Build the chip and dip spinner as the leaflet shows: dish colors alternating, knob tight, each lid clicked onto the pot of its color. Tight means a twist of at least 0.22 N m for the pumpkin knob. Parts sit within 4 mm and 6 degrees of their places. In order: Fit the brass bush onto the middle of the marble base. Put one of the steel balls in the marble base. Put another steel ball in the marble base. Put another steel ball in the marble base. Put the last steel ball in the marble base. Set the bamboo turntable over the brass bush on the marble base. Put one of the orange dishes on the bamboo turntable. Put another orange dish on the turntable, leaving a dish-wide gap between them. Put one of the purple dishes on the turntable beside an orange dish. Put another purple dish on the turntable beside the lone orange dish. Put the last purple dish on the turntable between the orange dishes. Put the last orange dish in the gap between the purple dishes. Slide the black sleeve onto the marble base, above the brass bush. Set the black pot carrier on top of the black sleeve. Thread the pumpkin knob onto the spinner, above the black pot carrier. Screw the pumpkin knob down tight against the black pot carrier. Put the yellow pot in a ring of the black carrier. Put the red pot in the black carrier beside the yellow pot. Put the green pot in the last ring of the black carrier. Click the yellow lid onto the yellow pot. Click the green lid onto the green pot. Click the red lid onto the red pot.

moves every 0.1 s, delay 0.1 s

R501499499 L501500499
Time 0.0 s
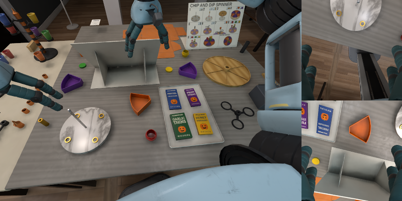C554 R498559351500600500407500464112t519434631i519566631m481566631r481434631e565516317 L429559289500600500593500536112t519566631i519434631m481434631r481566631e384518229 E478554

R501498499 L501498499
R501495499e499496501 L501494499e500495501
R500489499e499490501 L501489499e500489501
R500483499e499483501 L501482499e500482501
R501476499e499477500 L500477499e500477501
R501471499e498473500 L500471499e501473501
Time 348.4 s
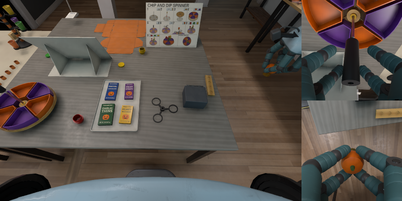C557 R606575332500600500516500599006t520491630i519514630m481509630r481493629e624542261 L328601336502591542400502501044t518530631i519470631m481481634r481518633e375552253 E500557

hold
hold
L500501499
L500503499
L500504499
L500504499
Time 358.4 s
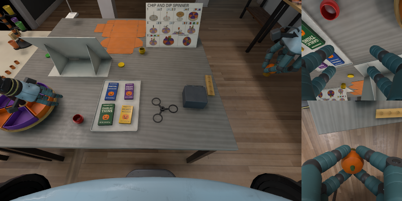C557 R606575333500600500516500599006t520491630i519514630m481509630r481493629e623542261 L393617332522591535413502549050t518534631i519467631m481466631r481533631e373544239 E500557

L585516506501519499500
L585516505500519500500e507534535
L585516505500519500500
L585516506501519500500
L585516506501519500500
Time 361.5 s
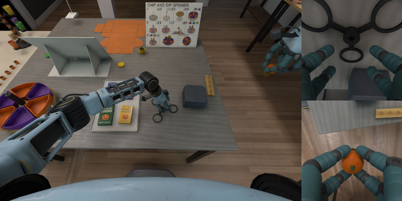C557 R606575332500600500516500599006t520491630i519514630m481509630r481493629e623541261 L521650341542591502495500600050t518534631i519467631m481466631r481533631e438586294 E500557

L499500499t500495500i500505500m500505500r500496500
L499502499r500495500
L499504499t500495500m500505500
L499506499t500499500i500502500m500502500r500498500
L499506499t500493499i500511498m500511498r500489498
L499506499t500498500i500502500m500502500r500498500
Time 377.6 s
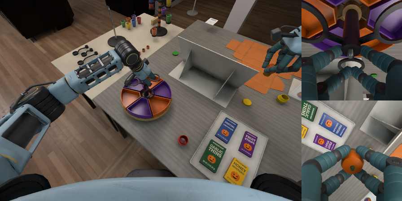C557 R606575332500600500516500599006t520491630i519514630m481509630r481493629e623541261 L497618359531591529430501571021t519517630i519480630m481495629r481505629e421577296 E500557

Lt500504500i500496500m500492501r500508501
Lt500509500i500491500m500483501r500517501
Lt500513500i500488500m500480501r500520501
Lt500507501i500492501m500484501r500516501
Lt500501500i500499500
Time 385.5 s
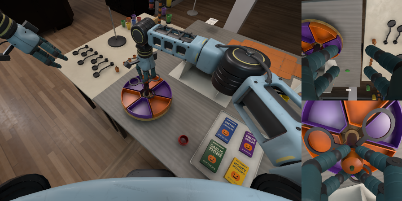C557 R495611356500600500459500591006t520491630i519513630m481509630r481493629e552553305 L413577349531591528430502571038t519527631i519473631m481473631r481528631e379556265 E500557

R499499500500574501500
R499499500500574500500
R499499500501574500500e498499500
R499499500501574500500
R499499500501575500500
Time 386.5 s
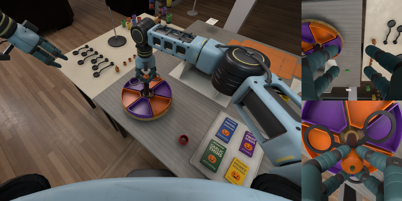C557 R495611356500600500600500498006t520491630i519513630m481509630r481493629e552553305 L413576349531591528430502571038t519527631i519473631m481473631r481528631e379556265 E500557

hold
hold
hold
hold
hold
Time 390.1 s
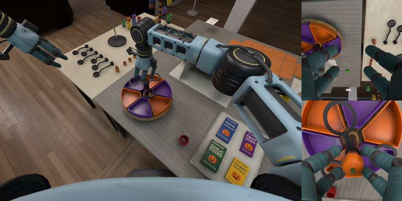C557 R495611356500600500546500589029t519477631i519523631m481523631r481478631e553553305 L414576349531591528430502571038t519527631i519473631m481473631r481528631e379556265 E500557

R502499499500425500500
R502500499500425500500
R502500498500425500500
R501500498500424500500
R501499499500424500500e494498501
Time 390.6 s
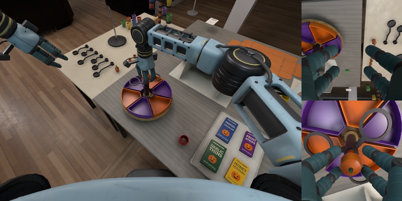C557 R495611356500600500447500585029t519477631i519523631m481523631r481478631e553553305 L414577349531591528430502571038t519527631i519473631m481473631r481528631e379556265 E500557

R501499499500424500500
R501499499500425500500
R501499498500425500500
R501500498500425499500e495499499
R501499498500424500500
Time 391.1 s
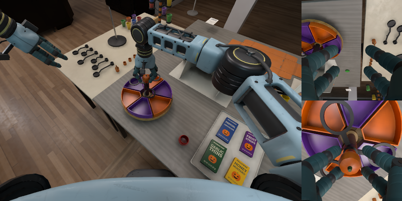C557 R495611356500600500400499498029t519477631i519523631m481523631r481478631e553552305 L414576349531591528430502571038t519527631i519473631m481473631r481528631e379556265 E500557

R501499499500424500500
R502499499500424500500
R502500499500424500500e498498499
R501500499500424500500
R501499499500425500500
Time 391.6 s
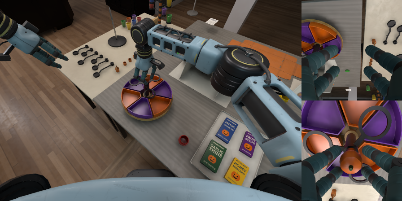C557 R495612356500600499452499413029t519477631i519523631m481523631r481478631e552553305 L414577349531591528430502571038t519527631i519473631m481473631r481528631e379556264 E500557

R501499498501425500500
R501499498501430500500
R502500498500437500500
R502499499500455500500
R501499499
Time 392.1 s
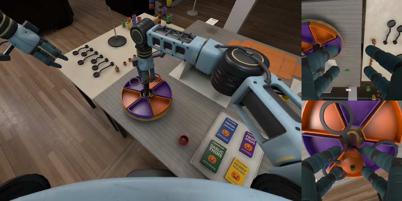C557 R495612356501600500544500410029t519477631i519523631m481523631r481478631e552553305 L414577349531591528430502571038t519527631i519473631m481473631r481528631e379556264 E500557

hold
hold
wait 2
Rt500505500i500495500m500495500r500505500
hold
Rt500505500i500495500r500505500
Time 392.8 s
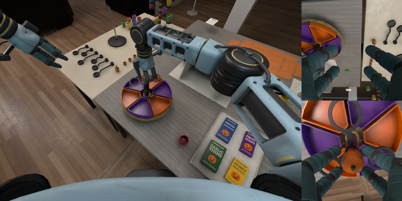C557 R495612356500600500557500418028t519478631i519522631m481522631r481478631e552553305 L414577349531591528430502571038t519527631i519473631m481473631r481528631e379556264 E500557

Rt500505500i500495500m500495500r500505500
Rt500505500i500499500m500496500r500505500
Rt500505500m500496500r500505500
Rt500501500m500495500r500505500
Rt500499500r500505500
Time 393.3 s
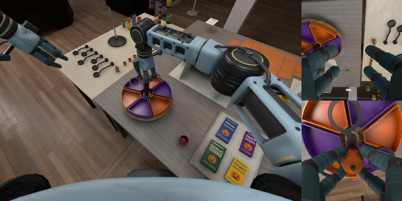C557 R495612356500600500557500418017t519485631i519519632m481515631r481486631e552553305 L413577349531591528430502571038t519527631i519473631m481473631r481528631e379556264 E500557

Rm500501500r500505500
Rm500501500r500506500
Rt500509497i500488496m500488495r500511495
Rt500517492i500476489m500476488r500522487
Rt500517492i500474488m500474487r500523486
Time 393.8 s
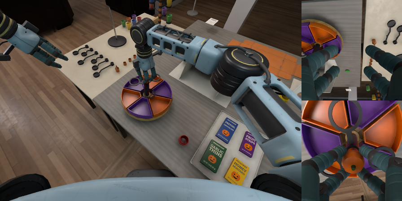C557 R495612356500600500557500418015t519486631i519518631m481512630r481492631e552553305 L414577349531591528430502571038t519527631i519473631m481473631r481528631e379556264 E500557

Rt500516493i500474488m500479490r500519489
R502499498500508500500m500482491e498498500
R502499499500524500500
R502499499500543500500
R502499499500559500500e498500499
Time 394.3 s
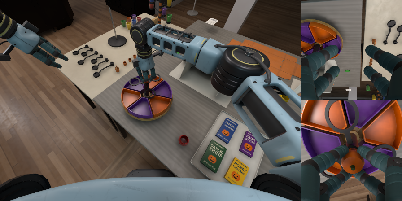C557 R495612356501600500545500411011t520488630i519516631m481508629r481495629e552553305 L414577349531591528430502571038t519527631i519473631m481473631r481528631e379556264 E500557

R501499498500569500500t499517492i500473486m500480489r500520488
R501499498500573500500t499519490i500470483m500477486r500523485
R501499498500575500500t499521489i500467480m500474484r500526483e498498499
R501499497500575500500
R501499497501576500500i500468481m500475485
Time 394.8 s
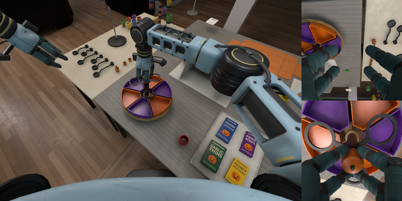C557 R495611356500600499455500411010t520489630i519515630m481507629r481495629e552552304 L413577348531591528430502571038t519527631i519473631m481473631r481528631e379556264 E500557

R500499497500576500500t498520489
R500499497500576500500
R500499497500575501500e498500500
R499499497500575500500
R499499497500575501500
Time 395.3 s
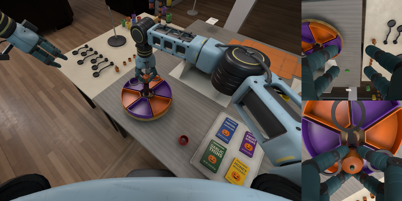C557 R495611356500600500400500494009t520489630i519514630m481507629r481495629e552552304 L413576348531591528430502571038t519527631i519473631m481473631r481528631e379556264 E500557

R498499497500576500500
R498499497500576501500
R498499497500576500500i501468481m501476485r501525484e498500499
R498499497501575501500
R497499498501575500500
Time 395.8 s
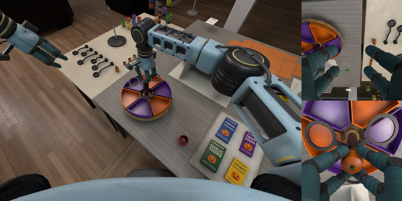C557 R495611356500600500444501583009t520489630i519514630m481507629r481495629e552553305 L413576349531591528430502571038t519527631i519473631m481473631r481528631e379556264 E500557

R497499498501575501500
R497499499500576501500e496499500
R497499499500576501500
R497499500500576500500
R497499500501575500500
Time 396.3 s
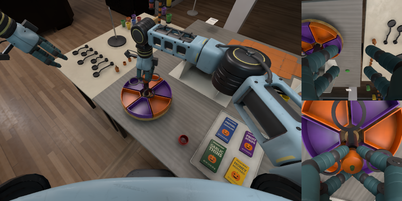C557 R495611356500600500543500590009t520489630i519514630m481507629r481495629e552553305 L413576349531591528430502571038t519527631i519473631m481473631r481528631e379556265 E500557

R498499500501575500500i501468480m501476485r501525484
R498499500501575500500e498500499
R498499501501573500500
R499499501501568500500i501468480m501476485r501525484
R499499501501555500500t498520489i501468480m501476485r501524484
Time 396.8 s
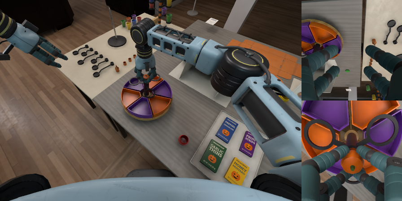C557 R495612356501600500599499510009t520489629i519514630m481507629r481495629e552553305 L413576349531591528430502571038t519527631i519473631m481473631r481528631e379556265 E500557

R500499501501535501500i501468480m501476485r501524485
Ri501468480m501476485r501524485
Ri501468480m501476485r501524485
R500499500500502500500i501468480m501476485r501524485
Ri501468480m502476485r502524485
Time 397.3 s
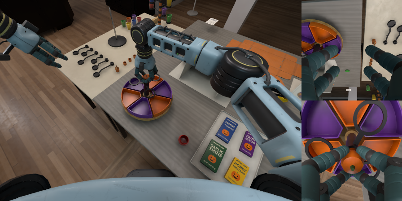C557 R495612356500600500596500471009t519489629i519514630m481507629r481495629e552554305 L413576349531591528430502571038t519527631i519473631m481473631r481528631e379556265 E500557

Ri501468480m502476485r502524485
Ri502468479m502476485r502524485
R501500499500500500500i502468479m502476485r502524485
Ri502468479m502476485r502524485
Ri502467479m502476485r502524485
Ri502467479m502476485r502524485
R501499499500500500500i502467479m502476485r502523485
Ri502467479m502476485r502523485
Ri502467479m502476485r502523485
Rr500523486
Rm500477485
Rt499511496i500482492m500488494r500511494 L508503497502499499500t500512500i500488500m500488500r500512500
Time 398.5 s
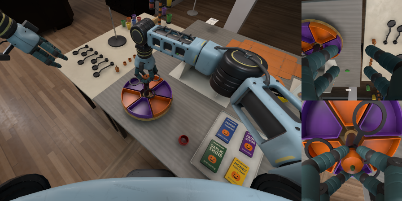C557 R495612356501600499595499469009t519489629i519514630m481507629r481495629e552554305 L413577349531591528430502571038t519527631i519473631m481473631r481528631e379556265 E500557

Rt500501500i500501500m500501500r500499500 L519510493504497496500t500517500i500483500m500483500r500517500
Rt500498500i500502500m500504500r500496500 L535519489508494493500
Rt500496500i500503500m500505500r500494500 L549527484511492491500r500509500
Rt499491500i500507500m500513501r500484501 L560532481513491489500
Rt499488501i500509500m500515502r500481502 L566536478514490488500
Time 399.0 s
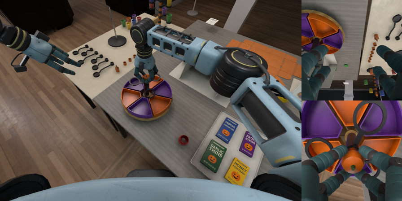C557 R495612356501600499595499469016t520486630i519518631m481510629r481492629e552554305 L424583346534586538425500566070t519544631i519457631m481457631r481543631e377556259 E500557

R502500499501490500500t499490501i500509500m500517502r500483502 L569537477515490487500
R501500500501473501500t499497501i500503500m500508501r500493501 L571538476516490487500
R500499500501453501500i500498500m500502500r500499500 L571538475517490487500
R500499499500439501500m500498500r500502500 L572537475518491488500
R500499499500430500500e498499499 L573537475518491488500
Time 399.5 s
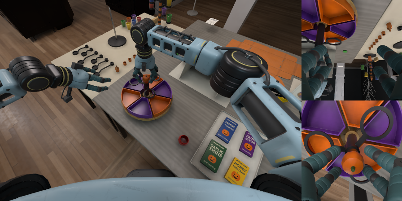C557 R495612356500600500600500500032t518477631i519525631m481525631r481476631e552554305 L450598339538570560416499554072t519544631i519456631m481456631r481544631e375557251 E500557

R501500499500426500500m500498500 L574536476519490489500
R501499499500425500500 L573535477519489489500
R501499499500425500500e499498499 L572535477520488489500
R501499498500425500500 L570534478519488490500
R501499498500424500500 L566535478518489492500e566576481
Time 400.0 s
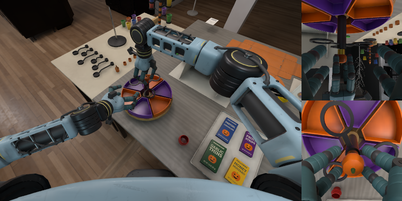C557 R495612356500600500554500584029t518477631i519523631m481523631r481477631e552554305 L478613331537548580409500542072t519544631i519456631m481456631r481544631e386584255 E500557

R501499498500424501500 L555535481515491494500e558556480
R501500499500424501500 L537535485e540535483
R501500499500424500500 L522529496506497498500e525519491
R501500499500424500500 L513519508
R500499499500424500500e498498500 L510509518
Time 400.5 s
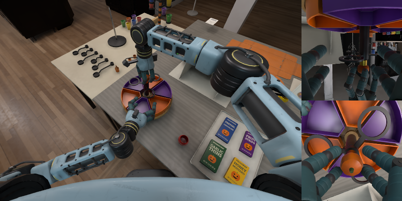C557 R495612356500600500454500589029t518477631i519523631m481523631r481477631e552554305 L494625326531532590406500533072t519544631i519456631m481456631r481544631e405606248 E500557

R500499499500425500500 L510503524
R501499499500425500500 L510500526
R501499499500425500500e497497500 L510499526
R501499498500424500500 L508499521
R501499499500424500500 L505499513
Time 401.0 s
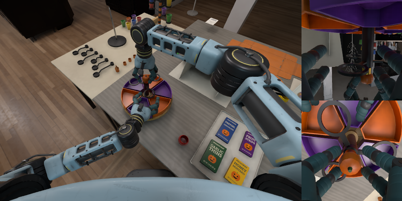C557 R495612356499600500400500506029t518477631i519523631m481523631r481477631e552553305 L498627336531531590405500533072t519544631i519456631m481456631r481544631e411608253 E500557

R501499498500424500500
R501499498500424499500
R500500498500424500500e498498499
R500500499500424500500
R500499499500425500500
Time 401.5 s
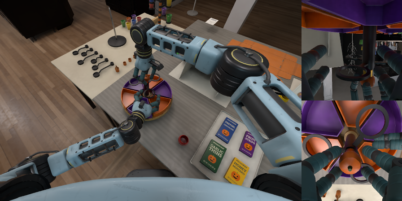C557 R495612356500600499445499416029t518477631i519523631m481523631r481477631e552553305 L499627338531531590406500533072t519544631i519456631m481456631r481544631e413608255 E500557

R501499499501425500500
R501499499501428500500
R501500499500433500500e500497499
R501499499500447500500
R501499499500467500500
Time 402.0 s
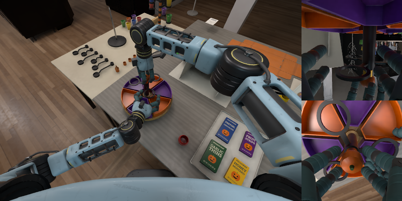C557 R495612356500600500539500408029t518477631i519523631m481523631r481477631e552553305 L499627338531531590406500533072t519544631i519456631m481456631r481544631e413608255 E500557

hold
hold
hold
hold
Rt500505500i500496500m500496500r500505500
hold
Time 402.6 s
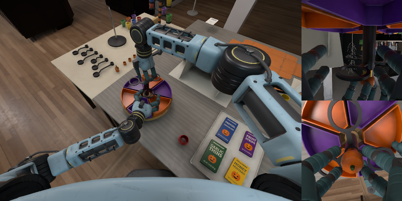C557 R495611356500600500557500418029t518477631i519523631m481523631r481477631e552552305 L499627338531531590406500533072t519544631i519456631m481456631r481544631e413608255 E500557

Rt500505500i500496500m500496500r500505500
Rt500505500i500496500m500496500r500505500
Rt500505500i500496500m500496500r500505500
Rt500505500i500496500m500496500r500505500
Rt500500499i500501500m500496500r500505500
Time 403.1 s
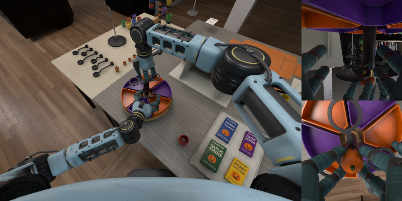C557 R495611356500600500557500418018t518484632i519518631m481517631r481485631e552552305 L499627338531531590406500533072t519544631i519456631m481456631r481544631e413608255 E500557

Rt500499499i500501500m500496500r500505500
Rm500496500r500505500
Rm500495500r500505500
Rt500505498i500492497m500494497r500507497
Rt500514495i500479491m500482491r500519490
Rt500517493i500474489m500478488r500523487
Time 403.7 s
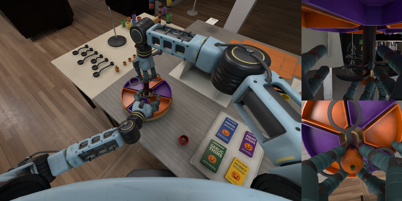C557 R495611356500600500557500418017t518484630i519517631m481512631r481490631e552552305 L499627338531531590406500533072t519544631i519456631m481456631r481544631e413608255 E500557

Ri500477490r500520489
R501499499500502500500i500476489m500484492r500517491
R501499499500517500500r500516491
R501499499500535500500
R501499499500554500500
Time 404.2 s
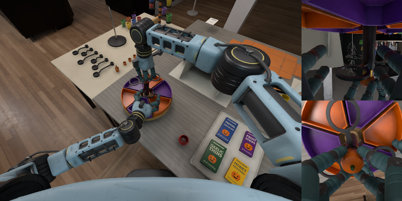C557 R495611356501600500550499414012t519487630i519515630m481507629r481495629e551552305 L499627338531531590406500533072t519544631i519456631m481456631r481544631e413608255 E500557

R501499498500566500500t499515493i500475488m500483491r500518490
R501499498500572500500t499517492i500473486m500480489r500521488
R501499498501574500500t499520490i500470483m500477486r500524485e500500500
R501499498501575500500i500469482m500476486r500525484
R500499497500576500500
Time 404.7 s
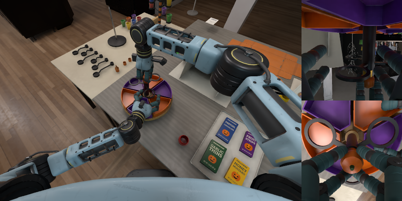C557 R495612356500600500463500407011t519487630i519514630m481507628r481495629e552553304 L499627338531531590406500533072t519544631i519456631m481456631r481544631e413608255 E500557

R500499497500576501500m500477486
R500499497500576501500e500501500
R500499497500576500500
R499499496500576500500
R499499496500575500500e498499500
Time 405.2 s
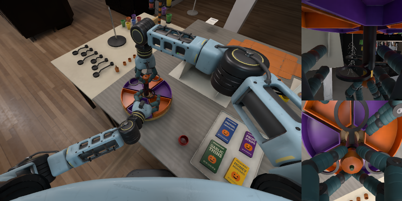C557 R495612356500600500401500485011t519487630i519514630m481506629r481495629e552553304 L499627338531531590406500533072t519544631i519456631m481456631r481544631e413608255 E500557

R499499496500575501500e499500501
R498499496500575501500e499500500
R498499496500576501500e499502500
R497499497500576500500e497500499
R497499497500576500500
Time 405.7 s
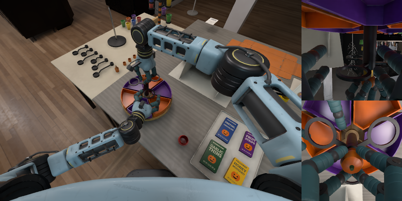C557 R495612356500600500437500578010t519487630i519514630m481506629r481495629e552553305 L499627338531531590406500533072t519544631i519456631m481456631r481544631e413608255 E500557

R497499497500575500500 L499499499
R497499498501575500500
R497499498501575500500
R497499498501576500500e497501500
R497499499501576501500t499521490i501470482m501478487
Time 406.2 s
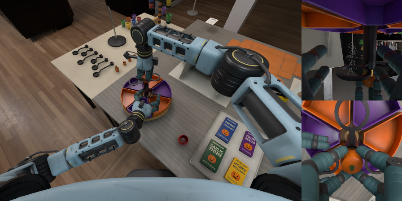C557 R495612356500600500535500594010t519487629i519514630m481506629r481495629e552554305 L499627339531531590406500533072t519544631i519456631m481456631r481544631e413608256 E500557

R497499499500576501500
R497499500500576501500e496501500
R497499500500575500500
R498499500501570500500i501469481m501478486r501525484
R498499500501562500500e498500500
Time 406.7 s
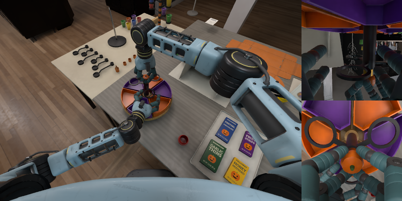C557 R495612356500600500598500517010t519488629i519514630m481507629r481495629e552555305 L499627339531531590406500533072t519544631i519456631m481456631r481544631e413608256 E500557

R499499500500543500500
hold
R499499500500509500500
hold
hold
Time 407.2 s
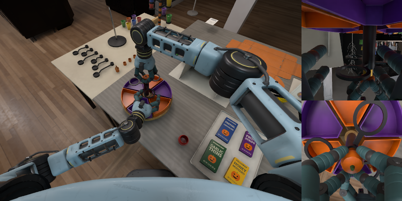C557 R495612356500600500596500471010t519488629i519514630m481507629r481495629e552555305 L499627339531531590406500533072t519544631i519456631m481456631r481544631e413608256 E500557

hold
R500500499500500500500i501469481m501477486r501524484
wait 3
R500499499500500500500
Ri501469481m501478487r501524485
Ri501469481m501478487r501524485
Rr500523485
Rt499514493i500477488m500485491r500516490 Lt500494500i500506500m500507500r500493500
Rt500504499i500493498m500496498r500504498 Lm500510500r500490500
Rt500499500i500501500m500503500r500497500 Lt500494500m500505500r500495500
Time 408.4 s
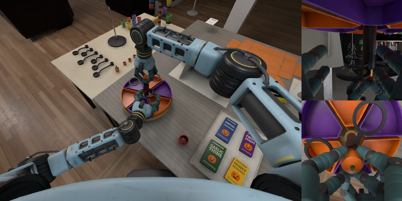C557 R495612356500600500595500470011t519488629i519515630m481507629r481495629e552555305 L499627339531531590406500533068t519542631i519458631m481458631r481541631e413608255 E500557

Rt500497500i500503500m500505500r500495500 Lt500495500i500505500m500505500r500495500
R501500499t500495500i500504500m500508500r500492500 Lt500495500i500505500m500503500
Rt499490501i500508500m500514501r500483501 Lt500494500i500509500m500510499r500490499
Rt499489501i500509500m500517502r500481502 Lt500486498i500521497m500522496r500478496
Rt499495501i500508500m500514502r500487501 Lt500480495i500531491m500532490r500468490
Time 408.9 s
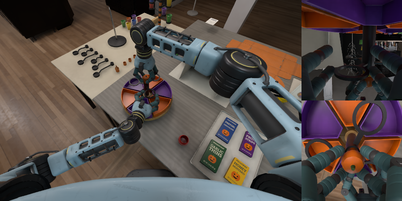C557 R495612356500600500595499470025t519480630i519521631m481517629r481484630e552555305 L499627339531531590406500533050t519533631i519467631m481466631r481534631e413608255 E500557

R501499499500495500500i500501500m500505501r500496501 Lt500503500i500497500m500499500r500501500
R500499499501480500500i500497500m500499500 Lt500510502i500487502
R500499499501462500500m500497500
R500499499500444500500r500502500 Lm500499500
R500499499500433500500r500501500
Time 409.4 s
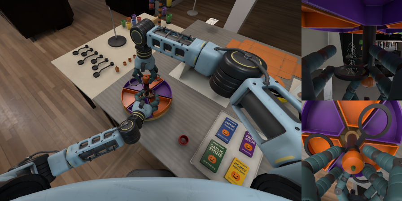C557 R495612356500600500600500493030t518477631i519523631m481523631r481477631e552555305 L499627338531531590406500533048t519533631i519469631m481465631r481535631e413608255 E500557

R501499499500427500500e500498500
R501499499500425501500 Lm500501500
R501499499500425500500 Lr500499500
R501500499500425500500
R500500499500425500500e498496500 Lr500498499
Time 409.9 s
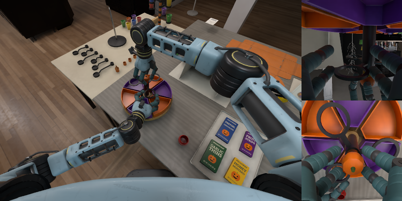C557 R495612356500600500560500580029t518477631i519522631m481523631r481477631e552554305 L499627338531531590406500533051t519534631i519466631m481465631r481535631e413608255 E500557

R501500498500424500500
R501499499500424500500
R501499498500424500500 Lr500498500
R501499499500425500500
R500499499500425500500
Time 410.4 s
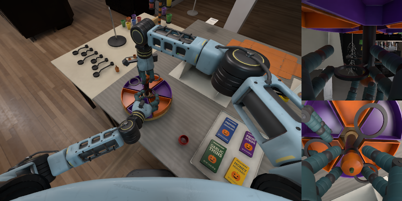C557 R495612356500600500461499592029t518477631i519522631m481523631r481477631e552553305 L499627338531531590406500533051t519534631i519466631m481465631r481535631e413608255 E500557

R501500499500425500500e496497501 Lm500502500
R500500498500424500500
R501499498500424499500
R501499498500424499500
R501499499500424500500
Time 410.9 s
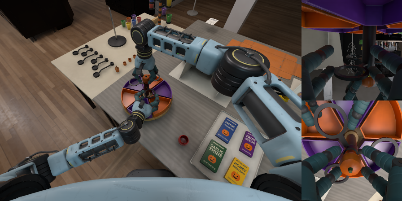C557 R495612356500600500401500514029t518477631i519522631m481523631r481477631e552553305 L499627338531531590406500533051t519534631i519466631m481465631r481535631e413608255 E500557

R500499499500425500500
R500499499500425500500e497497500 Lm500502500r500497500
R501499499500425500500
R501499499500424500500
R501499499500424500500
